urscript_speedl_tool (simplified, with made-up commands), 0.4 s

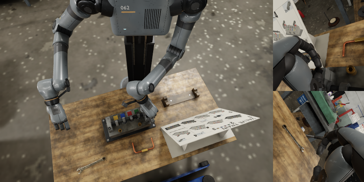R -386 833 197, -15 92 -36, 52 -23 -82, 13, tips 17 26 107, 26 67 109, 6 44 75, -13 40 66. L 61 883 260, 1 100 -3, -76 2 65, 4, tips 17 -31 108, 25 -57 109, 6 -45 64, -13 -42 56. Base. Camera 1819, 0 90 43, 100 0 0

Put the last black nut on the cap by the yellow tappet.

right: speedl(in_tool([-0.059, -0.232, 0.086, 0.38, 0.30, 0.67]), a=5)
right: rq_move(221)
right: set_thumb([0.000, 0.000, 0.000])
right: set_index([0.000, 0.000, 0.000])
right: set_middle([0.000, 0.000, 0.000])
right: set_ring([0.000, 0.000, 0.000])
left: speedl(in_tool([0.000, 0.000, -0.007, 0.00, 0.00, 0.00]), a=5)
left: rq_move(221)
left: set_thumb([0.002, 0.008, 0.000])
left: set_index([0.003, -0.017, 0.000])
left: set_middle([0.000, -0.001, 0.014])
left: set_ring([0.000, 0.002, 0.012])
set_base([0.000, 0.000, 0.000])
